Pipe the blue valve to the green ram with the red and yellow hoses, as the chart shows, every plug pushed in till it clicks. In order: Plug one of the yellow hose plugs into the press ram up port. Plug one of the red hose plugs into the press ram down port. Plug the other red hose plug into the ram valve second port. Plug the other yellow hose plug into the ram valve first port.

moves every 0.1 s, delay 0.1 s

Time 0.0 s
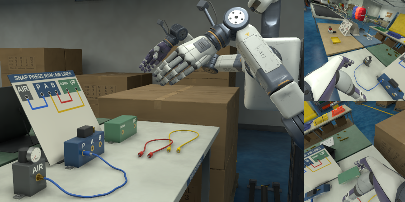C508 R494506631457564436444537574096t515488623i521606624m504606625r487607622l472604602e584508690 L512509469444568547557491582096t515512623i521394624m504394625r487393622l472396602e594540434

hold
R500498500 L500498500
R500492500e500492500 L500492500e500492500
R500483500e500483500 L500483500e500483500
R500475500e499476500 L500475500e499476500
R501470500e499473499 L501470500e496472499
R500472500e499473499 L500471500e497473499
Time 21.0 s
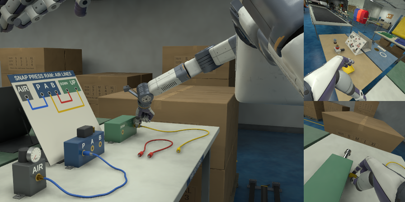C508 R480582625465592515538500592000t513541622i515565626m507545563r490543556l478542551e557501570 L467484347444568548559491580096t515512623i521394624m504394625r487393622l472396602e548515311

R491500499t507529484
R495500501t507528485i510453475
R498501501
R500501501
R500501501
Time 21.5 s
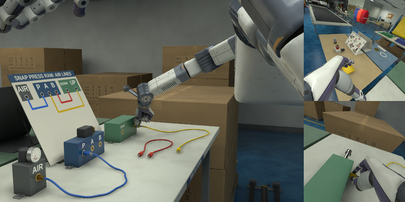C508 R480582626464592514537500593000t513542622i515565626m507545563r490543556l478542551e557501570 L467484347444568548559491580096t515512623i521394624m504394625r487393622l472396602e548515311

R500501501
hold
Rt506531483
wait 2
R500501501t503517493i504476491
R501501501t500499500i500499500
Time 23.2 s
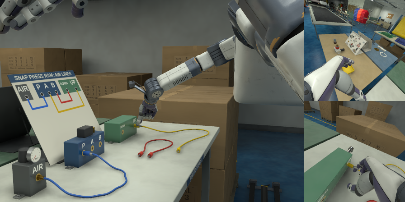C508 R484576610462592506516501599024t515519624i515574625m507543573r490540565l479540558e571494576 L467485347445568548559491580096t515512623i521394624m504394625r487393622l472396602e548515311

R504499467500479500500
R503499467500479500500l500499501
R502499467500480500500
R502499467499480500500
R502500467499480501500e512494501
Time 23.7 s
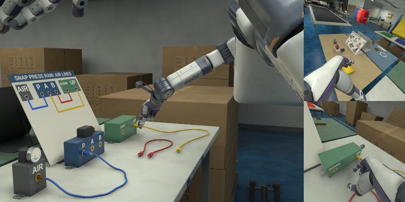C508 R486575593462592492481500598025t515519624i515575625m506544574r490540566l478539560e581492578 L467484347445568548559491580096t515512623i521394624m504394625r487393622l472396602e548515311

R503500467500479501500
R503500467500479500500
R502500467500480500500
R501500467499480500500
R502501467499480500500
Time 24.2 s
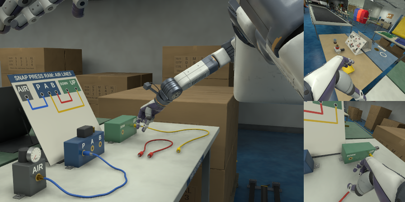C508 R487575577467592480449500586025t515519624i515575625m506544574r490540566l478539560e587490578 L467485347445568548559491580096t515512623i521394624m504394625r487393622l472396602e549515311

R502502467500479500500
R502502467500479500500
R501502467500479500500
R501502467499480500500
R501504467499480500500e494496501
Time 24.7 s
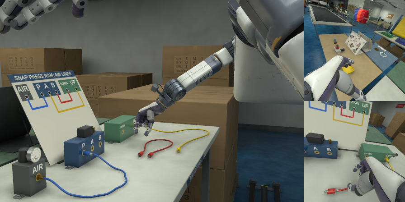C508 R488576560476592470423501564025t515519624i515575625m506544574r490540566l478539560e588490578 L467484347445568548559491580096t515512623i521394624m504394625r487393622l472396602e549515311

R501506467500480500500e491496501
R501508469500480500500e486498500
R501511472500481500500e486498500
R500514483500485500500e483500499
R500515491500488500500
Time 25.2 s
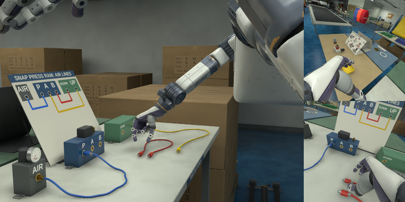C508 R489580545487592463406501535025t515519624i515575625m506544574r490540566l478539560e583489578 L467484347445568548559491580096t515512623i521394624m504394625r487393622l472396602e548515311

R500510499
R500504500
hold
hold
hold
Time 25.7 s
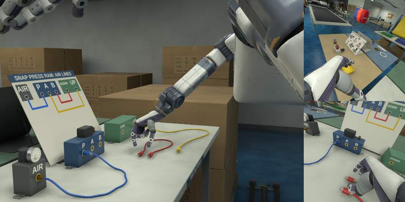C508 R489583544490592463404501528025t515519624i515575625m506544574r490540566l478539560e579489578 L467484347445568548559491580096t515512623i521394624m504394625r487393622l472396602e548515311

R498515502t500505500i500495500
R496528504
R497528504i500495500
R498516503t500504500i500494500
Rt500504500i500494500
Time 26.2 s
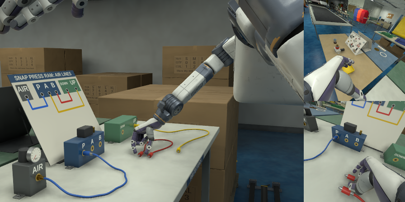C508 R488591545490592462404501528018t515524624i515570626m506544574r490540566l478539560e577494577 L466485347445568548559491580096t515512623i521394624m504394625r487393622l472396602e548515311

R500502500t500504500i500494500
Rt500504500i500494500
Rt500504500i500494500
Rt499505500i500493500
Rt500504500i501493499
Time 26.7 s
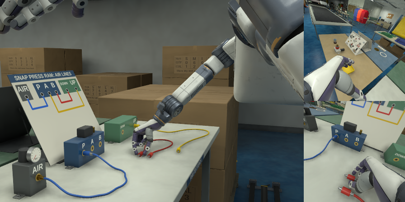C508 R488592545489592463404500528009t515530624i515563626m506544574r490540566l478539560e577495577 L467485347445568548559491580096t515512623i521394624m504394625r487393622l472396602e548515311

R502502500t500505500i501492499
Rt500501500i500496499
Rt500505498i501492497m500500499r500500499l501500499
Rt501511496i502486495m501500497r500500497l501500497
Rt501514495i503484494
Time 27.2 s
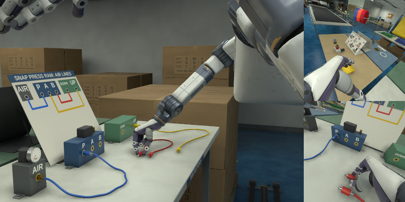C508 R488592545490592463404500528004t515532624i516559626m506544574r490540566l479539559e577495577 L467485347445568548559491580096t515512623i521394624m504394625r487393622l472396602e548515311

R501497500500501500500m500500497r500500497
R501489500500503500500m500500497r500500497l501501497
R500482501499508500500t501512497i502488496m500500497
R500478502499514500500t501507498i501492497m500500497r500500497
R502479506500518500500t501506498i500493498m500500497r500500497l500500498
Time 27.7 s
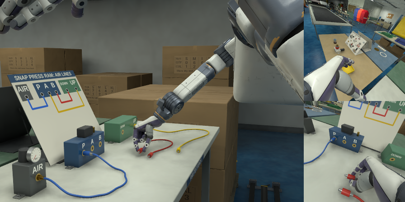C508 R488587545487592463406501535004t515532624i517558626m506544569r491540561l480540555e579494577 L467484347445568548559491580096t515512623i521394624m504394625r487393622l472396602e548515311

R501480510500520500500m500500497r500501498
R501483515500522500500i500494498m500500497l500501499
R500486518500522500500l500501499
R500489520500522500500r499502499e505497501
R500492521500521500500
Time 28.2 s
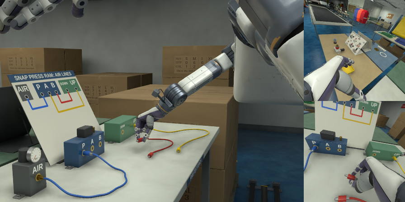C508 R488579552475592469424501565004t515532624i516558625m507544565r491541559l479541553e587495577 L467484347445568548559491580096t515512623i521394624m504394625r487393622l472396602e548515311

R500494522500521500500
R501497522500521500500
R501498522500522500500
R500499522500522500500
R499499522500521500500
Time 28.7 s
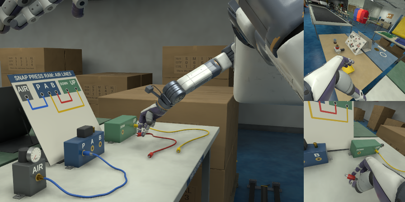C508 R488576563465592480452501588004t515532624i516558625m507544565r490542558l479541552e587496577 L467484347445568548559491580096t515512623i521394624m504394625r487393622l472396602e548515311

R499500522500521500500
R500501522500522500500
R499501522500522500500e485502499
R498501522500522500500e483504498
R497501523501521500500e484504498
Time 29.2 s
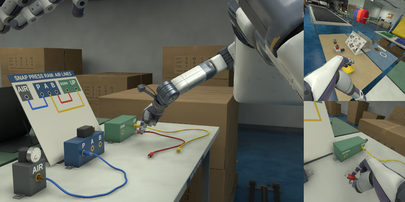C508 R488577575460591493487502599004t515532624i516558625m507544565r490542558l479541552e582498577 L467484347445568548559491580096t515512623i521394624m504394625r487393622l472396602e548515311

R497503521500521499500
R495503522500522500500
R493505520500522500500
R492507519501521500500
R488509516501517500500
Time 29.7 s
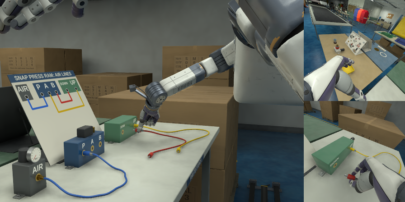C508 R485578586460592508523502597004t515532624i516558625m507544565r490542558l479541552e574501575 L467484347445568548559491580096t515512623i521394624m504394625r487393622l472396602e548515311

R484513513500510500500
R485512509500504500500
R490507505
R496501502t502507498
R499499501
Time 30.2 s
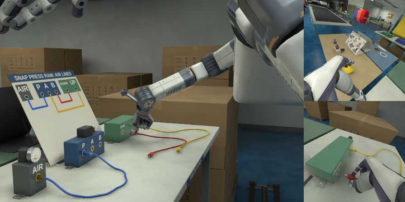C508 R479583591462592513535501594004t515532624i516558625m507544565r490542558l479541552e564506571 L466485347445568548559491580096t515512623i521394624m504394625r487393622l472396602e548515311

Rt502507499
hold
hold
R493500502499502498500
R487500504499503497500
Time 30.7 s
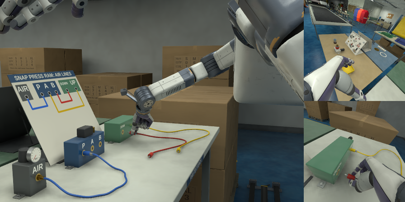C508 R479583591462592513535501594004t516532624i516558625m507544565r490542558l479541552e564506571 L467484347445568548559491580096t515512623i521394624m504394625r487393622l472396602e548515311

R485500504
R489501504e487499496
R493500503
R495499502
R496500501
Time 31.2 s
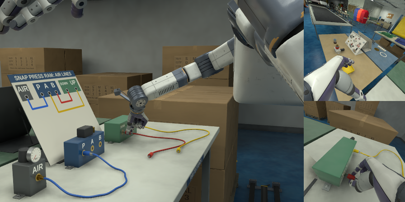C508 R474583593465593513538501593004t516532624i516558626m507544565r490542558l479541552e557507569 L467485347445568548559491580096t515512623i521394624m504394625r487393622l472396602e548515311

R495500502
hold
hold
hold
Rt501509497i501492498
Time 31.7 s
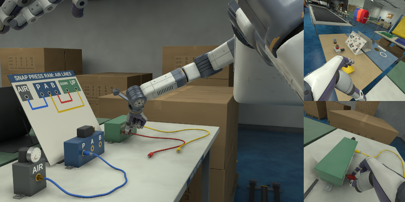C508 R472583593465593513538501593004t515532624i516558625m507544565r490542558l479541552e556507568 L467484347445568548559491580096t515512623i521394624m504394625r487393622l472396602e548515311

R498499500t501515495i502487495
R495499500500499499500t502519493i503482493r500501499l500501499
R493499499499499498500t503520493i504479492m500501499
R491500499t504524491i504476490
R489500498t505527489i505472487m500501498r500500499
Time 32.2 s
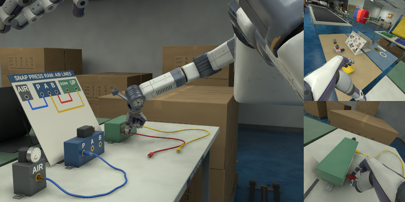C508 R472583594466593513537501593002t514535624i518559626m506545564r490543557l478542552e555507568 L467484347445568548559491580096t515512623i521394624m504394625r487393622l472396602e548515311

R487500496t506528487i504466482
R485499495t508530485i505463479
R485500495t509534482i508460476
R485500495
R484500495t507533482
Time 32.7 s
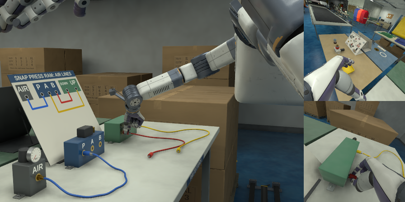C508 R470583593467594513538500592000t513538623i515561626m507545563r490543556l478542551e552507566 L467484347444568548559491580096t515512623i521394624m504394625r487393622l472396602e548515311

R484500495t507532483
R485500494
hold
R489501498
R494501500t508527485r500501499
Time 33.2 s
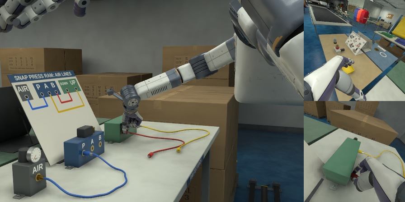C508 R468583593467594513538500592000t511542621i515565627m507545563r490543556l478542551e550508565 L467484347444568548559491580096t515512623i521394624m504394625r487393622l472396602e548515311

R498501501
R500501501
R501501501
R501501501
hold
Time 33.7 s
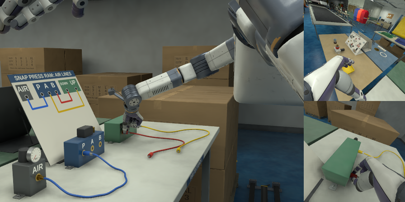C508 R468582593466593512537501593000t513541621i515564627m507545563r490543556l478542551e552508566 L467484347445568548559491580096t515512623i521394624m504394625r487393622l472396602e548515310

hold
R500501500
hold
Rt504524488i506463483
R501501501t501510497i502485496
R502501501t500499500i500501500
R502501501t500498500i499504500
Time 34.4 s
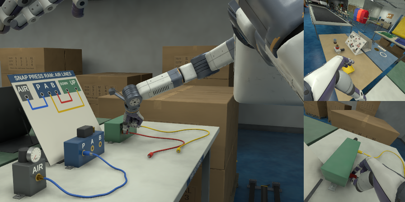C508 R469582593466593512537501593001t513538622i516563627m507545563r490543556l478542551e553508566 L467484347445568548559491580096t515512623i521394624m504394625r487393622l472396602e548515311

R502500501t500497499i499506499
R505493499t500484501i499513499m500500502r500500503l500499503
R508486494500499500500t501481501i499510499m500499507r500498506
R511483486500496500500t502484502i500506500m500500507r500498504l501497504
R513486478500491500500t501494501i500500499m500500506r500498505l501499504e519488511
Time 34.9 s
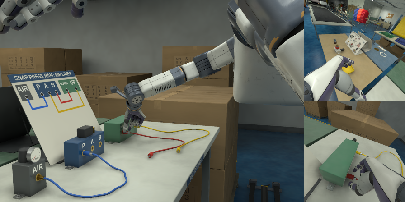C508 R471579592466593512536501593023t514522623i515576626m507544567r490542560l478541554e555506568 L467484347445568548559491580096t515512623i521394624m504394625r487393622l472396602e548515311

R514491476500486500500t501500501m500499505r500499504l500499504
R514495477500482501500i500499500m500499504r500499505l500500503
R513497479500480500500m500499503r500500502
R513498479500480500500r500500502l500500502
R512498479500480500500i500499500
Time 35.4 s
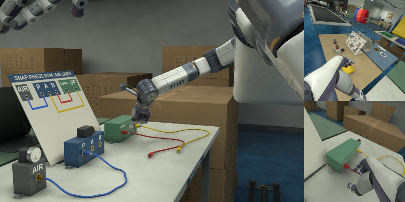C508 R478575581464593503510501599024t515520624i515575626m507544574r490540565l479539559e566502573 L467484347445568548559491580096t515512623i521394624m504394625r487393622l472396602e548515311

R512499479499479501500
R512499479499479501500
R513499480500480500500
R512500479500480500500
R511500479500480500500e518489504
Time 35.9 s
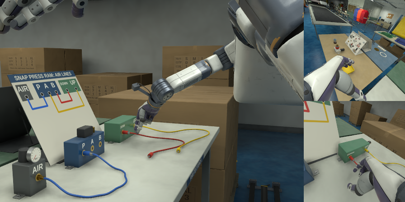C508 R484575570464593491476501597024t515520624i515574626m507543574r490541566l478539560e578499576 L467484347445568548559491580096t515512623i521394624m504394625r487393622l472396602e548515311

R511500479499480501500
R511500480499480501500
R512501480500480500500
R511501479500480500500
R511501479499480500500
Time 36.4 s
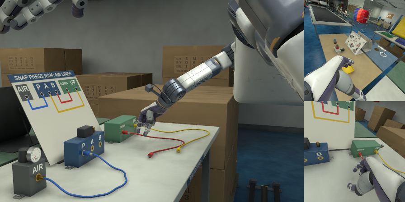C508 R490575559469593479445501584024t515520624i515574626m507543574r490541566l478539560e587495577 L467484347445568548559491580096t515512623i521394624m504394625r487393622l472396602e548515311

R511502479499480500500
R511503479499479500500
R511503479500479501500
R511504479500480501500
R511506480500480500500
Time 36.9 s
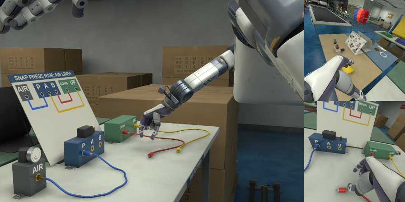C508 R495576549478593469420501560024t515520624i515574626m507543574r490541566l478539560e593493578 L467484347445568548559491580096t515512623i521394624m504394625r487393622l472396602e548515311

R509510482499481500500
R506512486499482500500
R504514491499485500500
R501512496500488500500
R500508499500493500500
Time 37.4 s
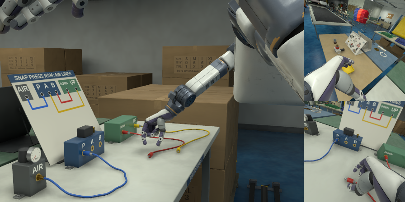C508 R499581541488592464406501534024t515520624i515574626m507543574r490541566l478539560e593492578 L467484347445568548559491580096t515512623i521394624m504394625r487393622l472396602e548515311

hold
hold
R500500500
hold
R499507502t500505500i500494500
R497521504
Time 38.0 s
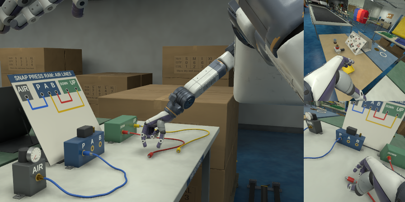C508 R499583541489592463405501530024t515520624i515574626m507543574r490541566l478539560e591492578 L467484347445568548559491580096t515512623i521394624m504394625r487393622l472396602e548515311

R496528505t500505500i500494500
R498523503t500504500i500494500
R499512502t500504500i500494500
Rt500504500i500494500
Rt500505500i501494500
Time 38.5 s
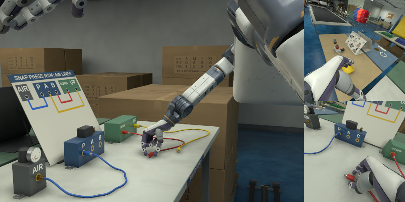C508 R498592543489592463405501530012t515527625i515565626m507543574r490541566l478539560e588498577 L467484347445568548559491580096t515512623i521394624m504394625r487393622l472396602e548515311

Rt500505500i501493500
Rt500505500i501493500
Rt500505500i501493500
Rt500501499i500496499
Rt500506498i501492497r500500499l501500499
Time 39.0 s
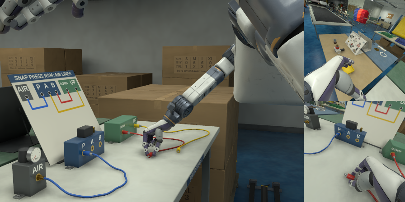C508 R498592543489592463405501530005t515531625i516559627m507543574r490541566l478539560e588498577 L467484347445568548559491580096t515512623i521394624m504394625r487393622l472396602e548515311

Rt501512496i502487495m500500497r500500497l501500497
Rt501516495i503484494
Rt501516495m500500497r500500497
R500501500m500500497r500500497l501500497
R500495500500502500500m500500497e501495501
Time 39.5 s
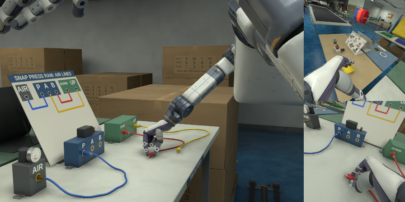C508 R498592543489592463405501530003t516532624i517557626m507544571r490540563l479539557e588498577 L467484347445568548559491580096t515512623i521394624m504394625r487393622l472396602e548515311

R500487500500504500500m500500497r500500497
R500482499500510500500t502513496i501487495m500500497r500500497l500500498
R500482499500515500500t502508498i500492497m500500497l500500498
R499483499500519500500t502507499i500493498m500500497r499501497
R496483499500520500500m500501498l500501499
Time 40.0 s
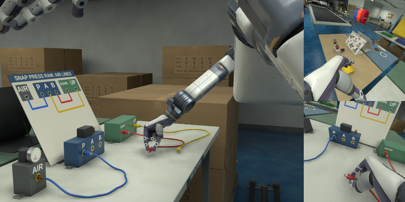C508 R498586542484592465410501544004t515532624i516558626m507544566r491540559l479539553e591496577 L467484347445568548559491580096t515512623i521394624m504394625r487393622l472396602e548515311

R492484499500521500500t501508498
R489486498500521500500i501492497r500502500l500501500
R488488497500521500500t501510497i501491497r500502499l500501499
R486490497500521500500t501508497i501492497m500500499
R484493497500521500500
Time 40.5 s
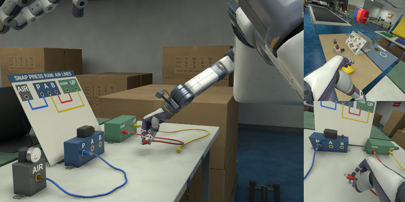C508 R493578542473592473431501572005t515532624i516558626m507545564r490543557l478541552e589499576 L467484347445568548559491580096t515512623i521394624m504394625r487393622l472396602e548515311

R483496497500521500500m499500500e471514495
R483497496500521500500t502509498m500500501r500500501l500500501
R483498496500521500500
R482500496500521500500t502508498i501493498
R482501496500521500500
